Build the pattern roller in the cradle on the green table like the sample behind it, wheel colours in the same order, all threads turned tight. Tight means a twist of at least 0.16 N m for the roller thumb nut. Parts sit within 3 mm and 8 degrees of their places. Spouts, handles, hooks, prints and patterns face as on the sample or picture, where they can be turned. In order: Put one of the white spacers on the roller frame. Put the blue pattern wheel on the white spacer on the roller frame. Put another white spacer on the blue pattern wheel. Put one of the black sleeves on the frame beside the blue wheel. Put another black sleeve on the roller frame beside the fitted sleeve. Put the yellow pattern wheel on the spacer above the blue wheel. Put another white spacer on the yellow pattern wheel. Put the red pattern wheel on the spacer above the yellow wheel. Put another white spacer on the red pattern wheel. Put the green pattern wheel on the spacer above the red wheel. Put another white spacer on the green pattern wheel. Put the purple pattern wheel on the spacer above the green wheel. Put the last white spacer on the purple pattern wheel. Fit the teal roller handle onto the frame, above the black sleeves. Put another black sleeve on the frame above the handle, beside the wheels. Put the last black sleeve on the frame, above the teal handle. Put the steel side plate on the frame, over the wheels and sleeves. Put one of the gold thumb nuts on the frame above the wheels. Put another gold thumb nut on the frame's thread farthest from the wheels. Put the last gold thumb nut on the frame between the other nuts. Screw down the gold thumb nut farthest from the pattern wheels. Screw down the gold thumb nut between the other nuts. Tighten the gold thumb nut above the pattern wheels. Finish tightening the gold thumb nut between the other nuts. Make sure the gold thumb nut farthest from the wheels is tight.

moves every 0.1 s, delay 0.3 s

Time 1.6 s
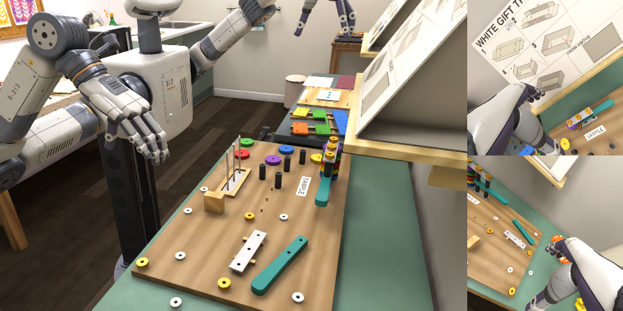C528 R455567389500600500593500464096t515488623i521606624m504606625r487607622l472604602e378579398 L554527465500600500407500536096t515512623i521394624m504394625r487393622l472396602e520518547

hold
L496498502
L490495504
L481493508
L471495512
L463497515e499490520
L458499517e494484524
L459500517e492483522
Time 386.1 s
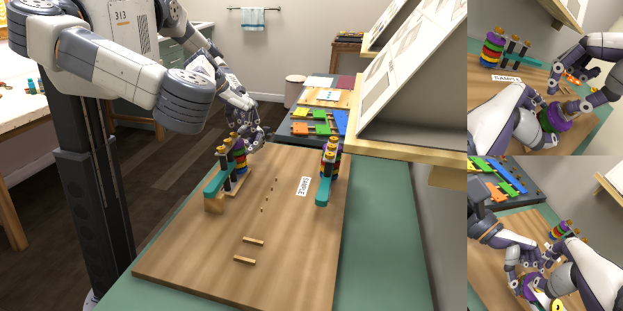C528 R505598482501600502600499501022t524531623i524568626m506569625r490540566l479539559e478547396 L505614481445534424419500558035t515490625i515428625m506455563r490457556l478458551e476565597

Rt503503500 Lt500485498i502515498
Rt518514502 Lt501482498i503517498
Rt520516503 Lt501481497i503518497
Rt512510501
Lt501484498i502517497
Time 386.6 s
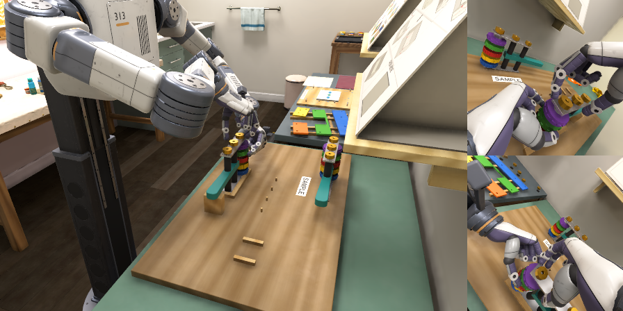C528 R505599479500600500600500502046t493507622i524568626m506569625r490540566l479539559e477547395 L506614480446535424418500558033t516487624i514423625m506455563r490457556l478458551e476565596

Lt501485498
Lt501486498i502515497
Rt501504500i500496500m500497500 Lt501487498i502514498
Rt501507500i500493500m500495500
Rm500495500 Lt500485498i502515498
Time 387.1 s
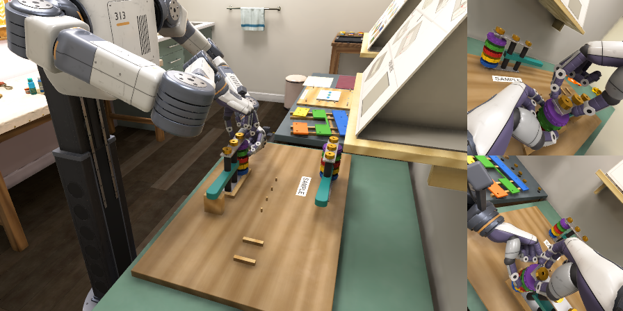C528 R505599479500600500600500503030t514524625i524568626m506569625r490540566l479539559e477547395 L506614480446534423418500558032t515486624i514423625m506455563r490457556l478458551e476565597

Rt500501499i500493499m500494499 Lt501484498i503516497
Ri500493500m500494500
Ri500494500m500499500
Rt501510498i499497499m500498499 Lt501483498i502517497
Rt502523494i498494497m500494497r500501498l500500498 Lt501482498
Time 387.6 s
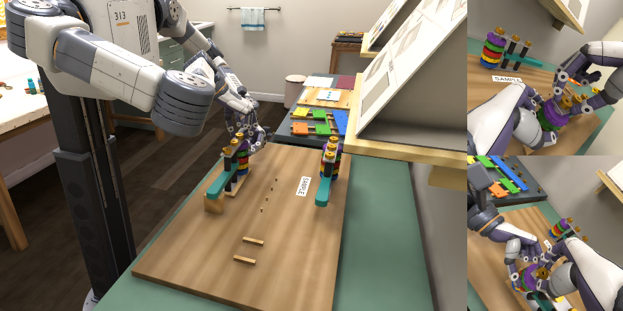C528 R505599480500600500600500503020t515527625i524562626m506564626r490540566l479539559e477547395 L506614480446534423418500558032t515486624i514423625m506455563r490457556l478458551e476565596

R499500499500501500500t503529490i497491495m499490495r500500497 Li502518497
R500500500500514500500t503523493i498491496m499491496l501500497 Lt501483498i502517497
R500500500500533500500t503523493i498489496m499489495r500500497 Lt501484498
R500500499500546500500t505525491i498488495m500487494r500500497l501501498e504524541 Lt500486498i502516498
R500500499500550500500t506528489i497487495m500485493l501500498e509508543 Li502515498
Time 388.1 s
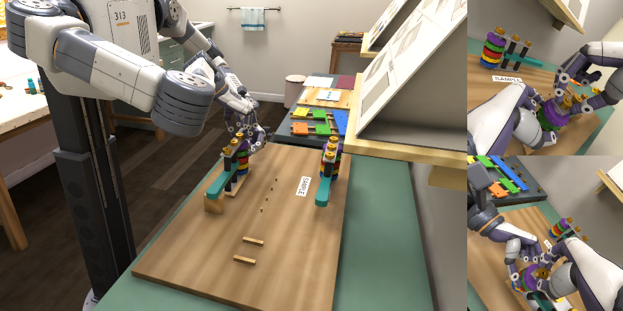C528 R505599479500600500600500503016t514529624i524559626m506563625r490540564l479539558e477547395 L506614480446534423418500558032t515486624i514423625m506455563r490457556l478458551e476565596

R499500498499538500500t506528489m500483493r500500497l500500498e512490532 Lt500487498
R499500497499520500500m499481492l500500498 Li502514498
R498500496t510528489r500501497l500500498 Lt500488499
Rm497481491l500501498
Lt500486499i502514498
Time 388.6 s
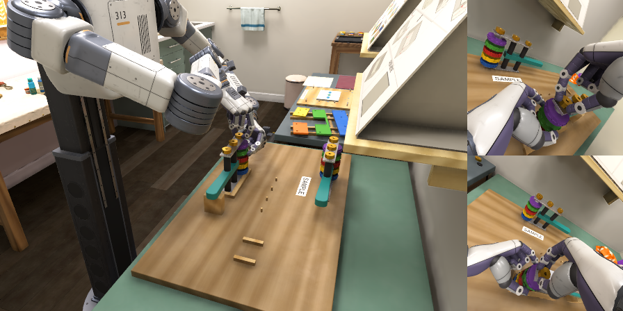C528 R505599480500600501581500441013t510532624i524555624m507564626r490540560l479540555e481552412 L506613481445534423419500558032t515486624i514422625m506455563r490457556l478458551e476565596

Lt500484498i502515498
Rt515528488m499482492r500501499l500501499
Rm499485493 Lt500485498
Ri498491496
Rt506519492i499494497m499489495 Lt500486498i501513498
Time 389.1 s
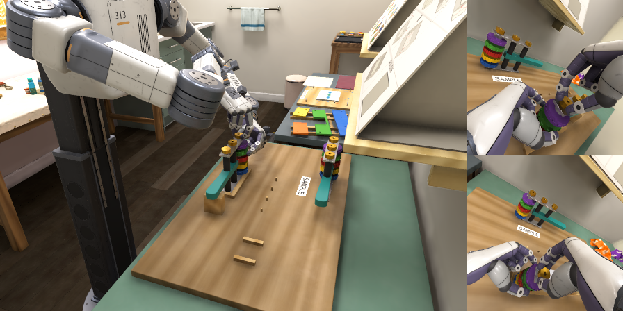C528 R505599480501600500577500437013t512531624i524555624m506563625r490541557l478541552e481551413 L506613481446534423418500558033t515486625i515423625m506455563r490457556l478458551e476565596

Rt507512494i499493498m500493497 Lt500485498i501509498
Ri498492497 Lt501486499i501507499
Rt505511494i498492497
Rt501508495 Lt501482498i501509498
Lt501478497i501512498
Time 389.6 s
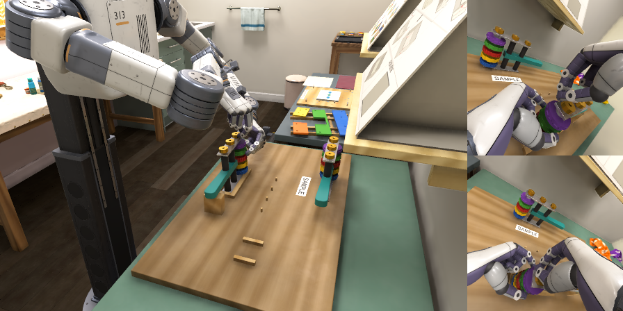C528 R505599479501600500577500436000t529548618i523554624m505554621r490542557l478541551e481551413 L505613481445534424419500558034t514489624i515426625m506455563r490457556l478458551e476565596

hold
Li501513497
Lt502479498
Lt501481498i501511498
Rt497500501i500500499m501500500r500500502l501499502
Rt487469511i502518503m501519505r500499507l501498506
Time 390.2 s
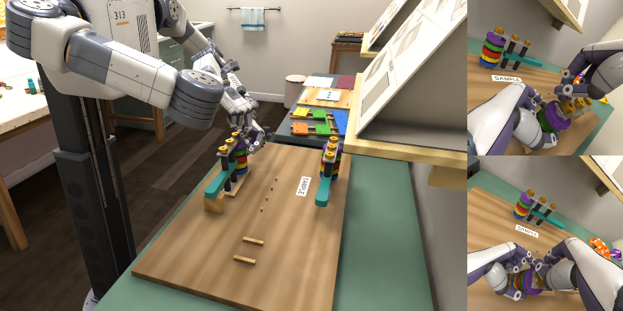C528 R505599479501600500577500436000t535555614i522549622m505553621r490542557l478541551e481551413 L505613481445534424419500558034t514489624i515426625m506455563r490457556l478458551e476565597

Ri502518503m501522504 Lt502480498
Rt488472508i502517503m500522503
R499501500t486483503m500505500r500500502l500500502 Lt501483498
Rt487485502i500502500m500496500r500500502l500500502 Li501509498
Rt485485502
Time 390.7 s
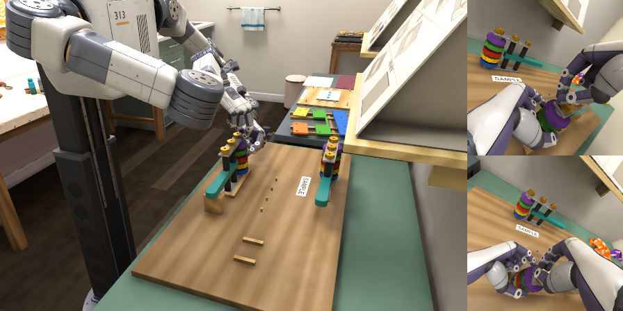C528 R505599479501600500577500436010t528539621i523562624m507567625r490540562l479539556e481551413 L506613481445534424419500558034t514489625i515425625m506455563r490457556l478458551e476565596

R498502499500486501500t484486501r500500502e499497489 Lt503478497i501510498
R498503498500467501500t483487501e493500472 Lt503470495i501513497
R497503497499453501500t482487500 Lt504465494i502516497
R496503495499448501500t481487500e488490452 Lt504468495i502516496
R495503493499459500500t478486500e489491461 Lt503470495i501516496
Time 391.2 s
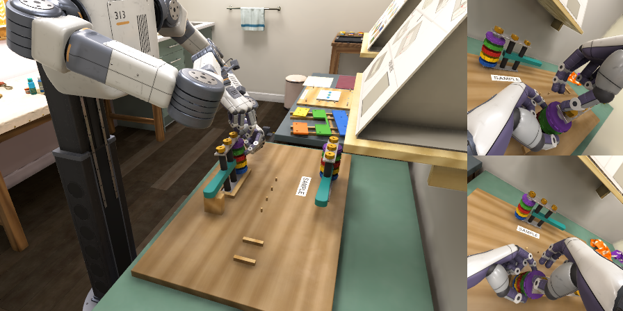C528 R505598480501600501580500440025t522529623i524568625m507570626r490540565l479539559e481551412 L505613481445534424419500558036t514492624i516428625m506455563r490457556l478458551e476565597

R495503492499478500500t475483500 Lt503473496i501514497
Rt473479501 Lt502476497i500512498
Rt471477500 Lt501479497i500509498
Rt470476499 Lt501481498i500508498
Rt470475498 Lt500484498i500507498
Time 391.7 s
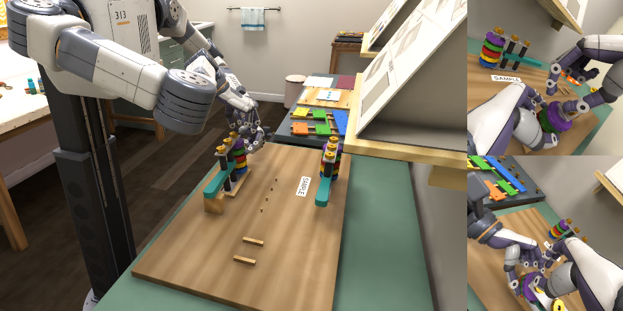C528 R506598482501600501600499501020t524533622i524568625m507569626r490540566l479539559e478547396 L505613481445534424419500558034t515490625i516428625m506455563r490457556l478458551e476565596

Rt470474498 Lt500487499i500505499
Rt472475497 Lt500492499i500501500
Rt475476497 Lt500496500i500497501m500501502r500501501l501500501
Lt499500500i500492501m500501508r500503507l501502506
Li499493501m500501508
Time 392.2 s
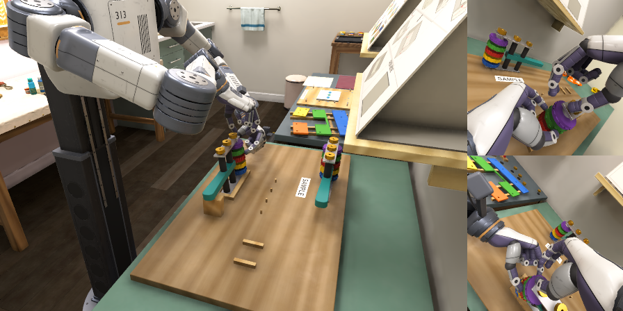C528 R505598482501600501600499502025t515529623i524568625m507569626r490540566l479539559e478547396 L506613482445534423419500558027t516484624i516431624m506455563r490457556l478458551e476565597

Rt478481497 Lt498501500m500500506
Lm500501505r500500502
Rt482486497 Lr500500502l500500502
Rt486490497 Lt500500501r500500502
Rt489494498 Lr500500502
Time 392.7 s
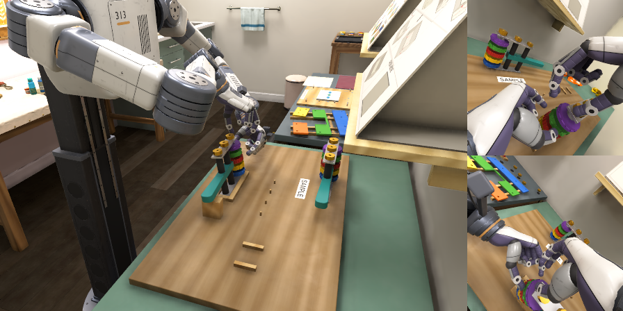C528 R505598482500600501600500502034t510520624i524568625m507569626r490540566l479539559e478547396 L506613481446534423418500558029t515483624i515423626m506456571r490460563l479460557e476565596

Rt492497498 Lt500499500r500500502l500500501
Rt494499499
Rt495500499
Rt498499500m500498500
Rt505507500i500496500m500494499
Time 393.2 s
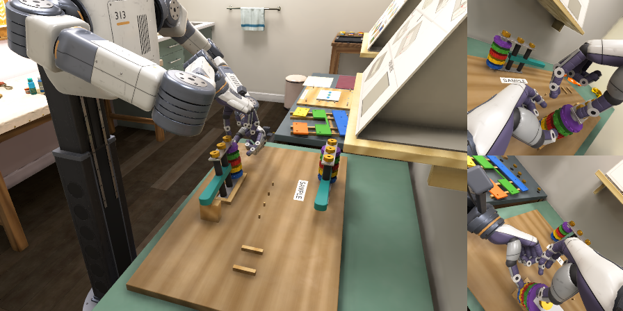C528 R505599481500600500600500502039t506515624i524568625m507569626r490540566l479539559e478547396 L506613481446534423418500558028t515483625i515423626m506457574r490460566l478461559e476565596

Rt507508500m500494500
Rt506509500i500496500m500495500
Rt504507500i500496500m500495500
Rt502506500i500496500m500495500
Rt501506500i500496500m500495500
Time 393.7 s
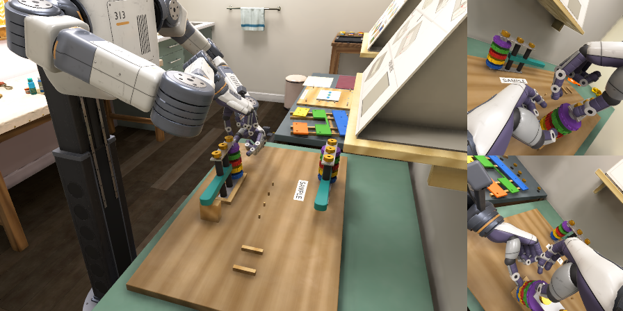C528 R505599479500600500600500502029t511521625i524566625m507565625r490540566l479539559e477547395 L506613480446534423418500558028t515483624i515423626m506457574r490460566l478461559e476565596

Rt500505500i500496500m500495500
Rt500506500i500496500m500495500
Rt500506500i500496500m500495500
Rt500506500i500495500m500495500
Rt500506500i500495500m500496500
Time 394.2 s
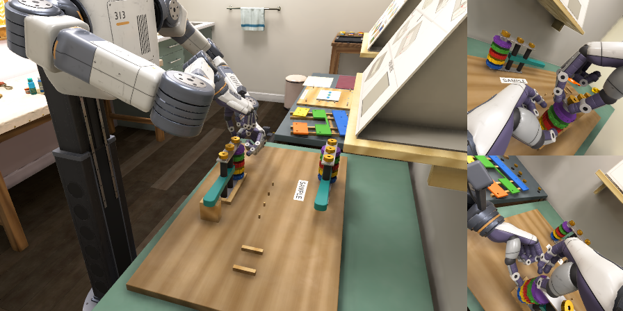C528 R505599479500600500600500503011t515531625i524559625m507557625r490540566l479539559e477547395 L506613480446534423418500558028t515483624i515423626m506457574r490460566l478461559e476565596

Rt500506500i500495500
R500500500500512500500t500506500i500496500
R500500500500532500500t501509497i499496499m499496498r500500499
R500500501500545500500t502518492i497492496m499491495r500500497l500500498e505523542
R500500501500549500500t501516493i498493497m499492495l501500497e508512544
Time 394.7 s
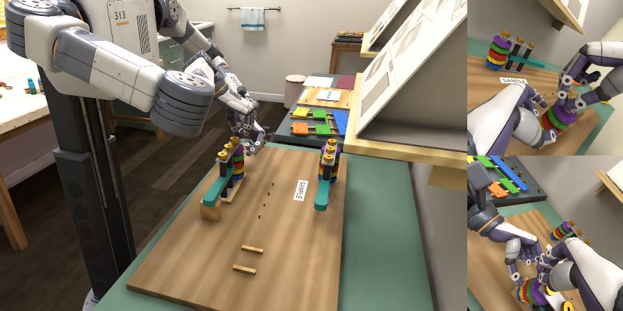C528 R505599479500600500600500503000t515539625i524553625m507551626r490540566l479539559e477547395 L506613480446534423418500558028t515483624i515423626m506457574r490460566l478461559e476565596

R499500500500539500500t501508497i499496499m500496498r500500497e512492533
R499500500499522500500t500502500i500498500m500499500r500500497l501501498
R500500499i500499500l500500498
Rt500503499m499499499r500500497l500500498
Rt500502498m499499499r499501499l500500499
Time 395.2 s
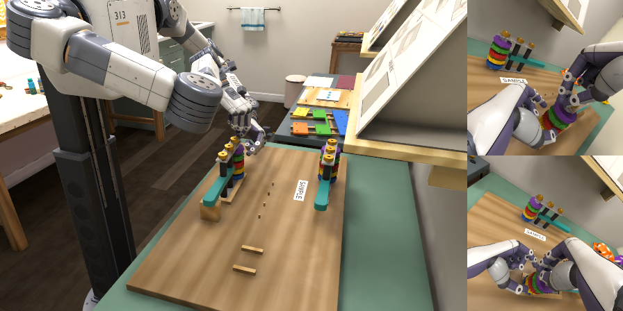C528 R504599480500600501579500439000t516543624i524551625m506550625r490540563l479539556e480552411 L506613481446534423418500558028t515483624i515423626m506457574r490460566l478461559e476565596

hold
R500500500500499500500t500503499l500500501 Lt500506500i500495500
R500500500500497500500t500498500i500504500m501504500r500500502 Lt500511500i500490500
R500500500500494500500t500487501i501514501m501514501r500500503l500499502
R499500500500492500500t500480500i501518500m500516500r500501504l501498503
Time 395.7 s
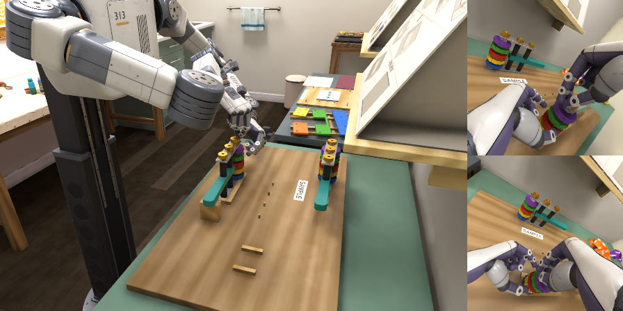C528 R504599479500600500577500437000t515542623i524551626m506550625r490541560l479540555e481551413 L506613480446534423418500558028t515483624i515423626m506457574r490460566l478461559e476565596

R499500500500492500500t500482501i500517500m500518500r500501503
R499500501500492500500i499510499r500500502l500500502
R500500501500492500500
R500500500500491500500r500499501l500501501
R499500500500492500500
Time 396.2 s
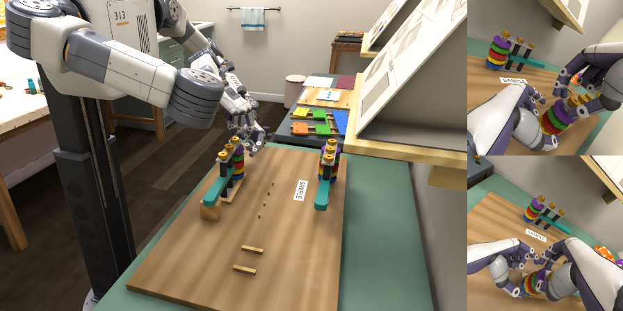C528 R504599479500600500583500445026t515526624i525568626m506566625r490542564l479538558e481550411 L506613480446534423418500558043t514493624i515413626m506457574r490460566l478461559e476565596

R499500500501492500500r500499501
R499500501500492500500
R499500500500492500500
R499500500500492500500
hold
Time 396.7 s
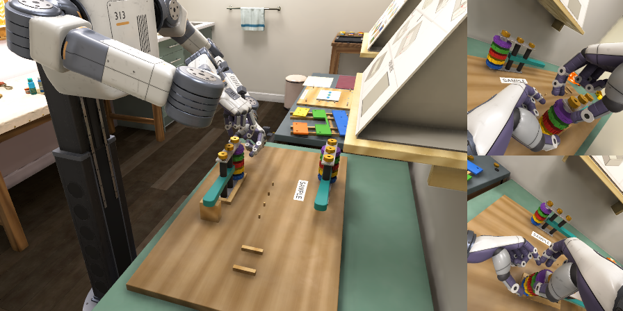C528 R504599480500600500591500458036t515521625i524572625m506572625r490540566l479539559e481548407 L506613480446534423418500558044t514493624i515413626m506457574r490460566l478461559e476565596

hold
hold
R499500499500499500500 L499500498
R498500496500497500500 L498500495
R497500492500495500500 L496499492e498506497
R496500489500493500500 L494499490e497507496
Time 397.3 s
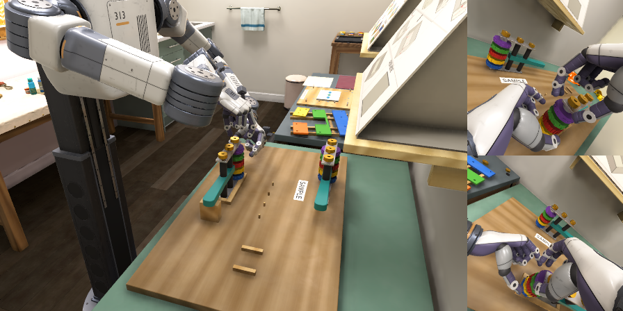C528 R504599480500600500594500467036t515521625i524572625m506572625r490540566l479539559e481547405 L506613480446534423418500558044t514493624i515413626m506457574r490460566l478461559e476565596

R496500488500489500500 L493499489
R496500489500486500500 L494499489
R496500491500484500500 L496500491
R497500493500483500500 L497500493
R498500495500486500500 L497500495
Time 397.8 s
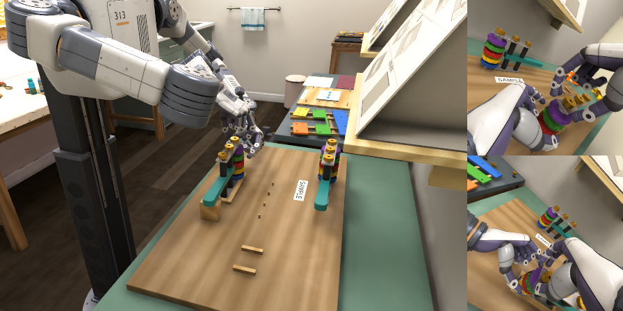C528 R502599476500600500597500474036t515521625i524572625m506572625r490540566l479539559e480545398 L504613477446534423418500558044t514493624i515413626m506457574r490460566l478461559e475568595

R499500496500490501500 L498500497
R499500498 L499500498
hold
L500500500
hold
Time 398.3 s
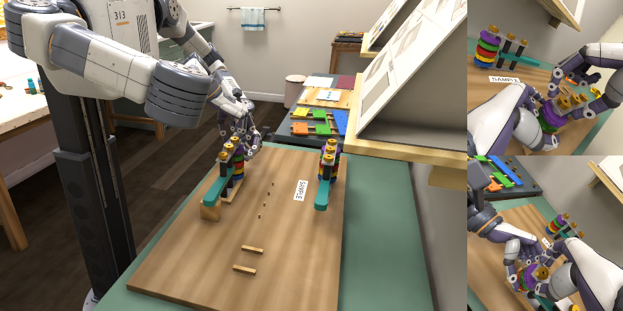C528 R501599472500600499600500501036t515521625i524572625m506572625r490540566l479539559e477541389 L502613473446534423418500558044t514493624i515413626m506457574r490460566l478461559e476569593

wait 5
Lt500489500i500510500
hold
Lt501498500i501499500
Lt501489499i501508499m500500499r500500499l501500499
Lt502472494i503526494m500500497r500500497l501500497
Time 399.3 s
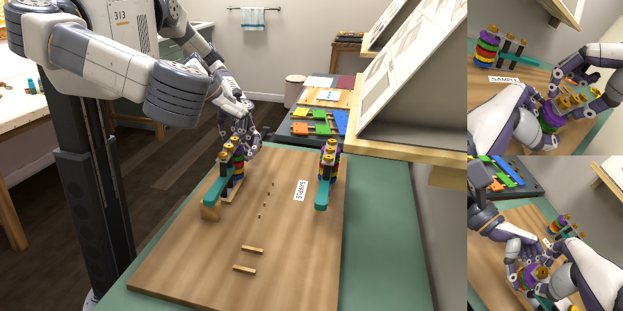C528 R501599472500600500600500503036t515521625i524572625m506572625r490540566l479539559e476541388 L502613473446534423418500558043t514493624i515413626m506457574r490460566l478461559e477569593

Lt504456486i505542486
Lt504456485i505541486m500500497r500500497
R501500499 Li506541485m500500497r500500497l500500498
Lt503462488i505536489m500500497l500500498
Lt503469492i504530493m500500497r500500497l500500498
